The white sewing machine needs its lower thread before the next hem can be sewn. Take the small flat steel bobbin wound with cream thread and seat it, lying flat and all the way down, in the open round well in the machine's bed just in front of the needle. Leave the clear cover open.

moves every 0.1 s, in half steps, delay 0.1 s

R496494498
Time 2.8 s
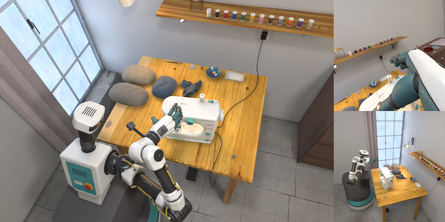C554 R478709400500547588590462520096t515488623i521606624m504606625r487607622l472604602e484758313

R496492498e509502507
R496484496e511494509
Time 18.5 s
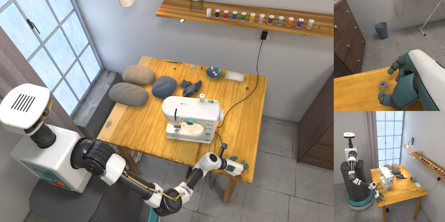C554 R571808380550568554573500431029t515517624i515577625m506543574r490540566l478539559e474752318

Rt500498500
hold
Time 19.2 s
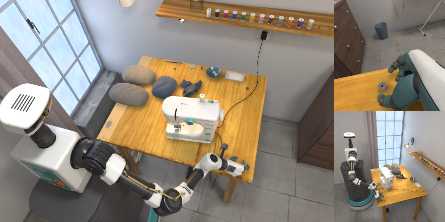C554 R571809380550568553573500431033t515514624i515580626m506544575r490540566l478539560e474752318

R500496500
hold
hold
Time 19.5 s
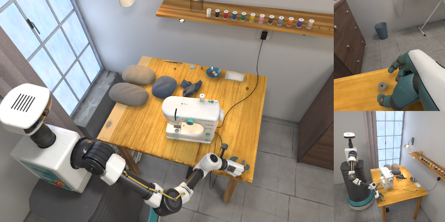C554 R571809380550568553573500431033t515514624i515580626m506544575r490540566l478539560e474752318

Rt500506500i500495500
R500498502
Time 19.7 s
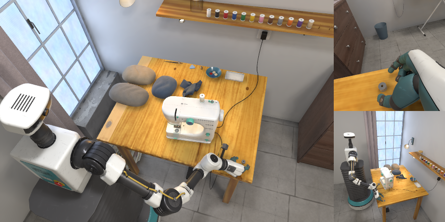C554 R571809380550568553573500431033t515514624i515580626m506544575r490540566l478539560e474752318

R502502504i500495500
R503506506t500504500i500494500
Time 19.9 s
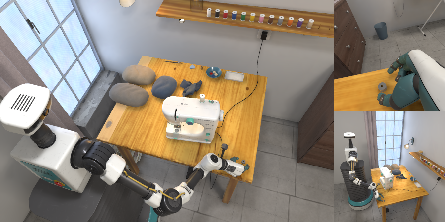C554 R572809380550568553573500431028t515517624i515576626m506544575r490540566l478539560e474752319

R503506508t500504500
R503506508
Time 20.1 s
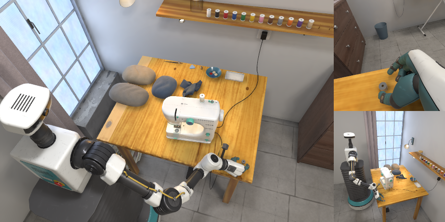C554 R572810380550568553573500431024t515520624i515574626m506543574r490540566l478539560e473754320

R505506507t500506499i500493498m500500499r500500499l501500499
R505506505t500499500i500499500m500500499
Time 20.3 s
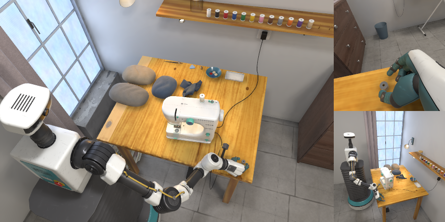C554 R573811381550568553573500431020t515522624i515571626m506543574r490540566l478539560e473756322

R505506505t499500500m500501500
R503508506t500499501m500500501
